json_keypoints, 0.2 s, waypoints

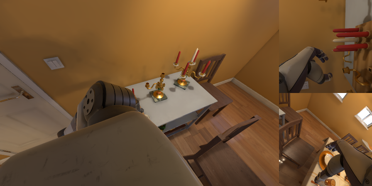R 487 -364 1315, 1 1 -100, 100 3 2, 96, tips 15 -12 123, 21 106 124, 4 106 125, -13 107 122, -28 104 102. L 134 560 991, -58 56 -59, -57 -80 -19, 44, tips 15 -17 124, 24 -76 126, 6 -76 125, -10 -40 66, -21 -39 60. Base. Head 66 50. Camera 81 71 1600, 26 59 -77, 92 -40 0
{"right": {"points": [484.9, -365.1, 1435.4, 428.7, -365.6, 1314.5, 544.6, -361.5, 1316.3], "thumb": [15.0, -12.0, 123.1], "index": [21.1, 105.6, 124.2], "middle": [4.0, 106.3, 125.3], "ring": [-12.5, 106.7, 121.6], "little": [-28.1, 104.4, 102.2]}, "left": {"points": [203.6, 493.0, 1062.0, 115.7, 534.4, 984.6, 152.2, 585.4, 996.8], "thumb": [14.6, -17.4, 124.3], "index": [23.9, -76.2, 125.6], "middle": [6.3, -76.4, 125.4], "ring": [-9.8, -40.2, 65.9], "little": [-21.1, -38.7, 59.7]}, "base": [0.0, 0.0, 0.000], "head": [1.159, 0.872]}

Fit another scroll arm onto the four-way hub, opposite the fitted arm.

{"right": {"points": [485.0, -365.4, 1435.4, 428.8, -365.8, 1314.6, 544.7, -361.8, 1316.3]}, "left": {"points": [176.3, 535.3, 1059.0, 92.8, 558.0, 970.0, 123.1, 613.2, 978.4], "thumb": [14.6, -17.5, 124.3], "index": [23.8, -76.1, 125.6], "middle": [6.4, -76.5, 125.3], "ring": [-9.9, -40.4, 65.1], "little": [-20.9, -38.7, 59.8]}, "head": [1.157, 0.872]}
